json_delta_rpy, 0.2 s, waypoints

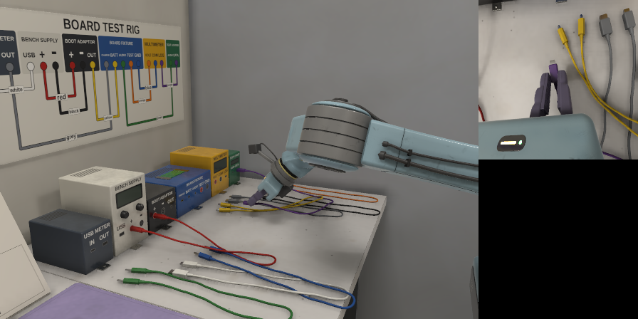R 668 -100 50, 70 12 -71, 17 -99 1, 12. Base. Camera 279 797 393, 42 -88 -24, -90 -43 0

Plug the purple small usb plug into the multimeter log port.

{"arm": {"position": {"x": 15.2, "y": -31.7, "z": 22.9}, "rotation": {"roll": 0.0, "pitch": 0.0, "yaw": -1.3}, "grip": 0.00}, "base": {"forward": 0.0, "left": 0.1, "turn_left": 0.0}}
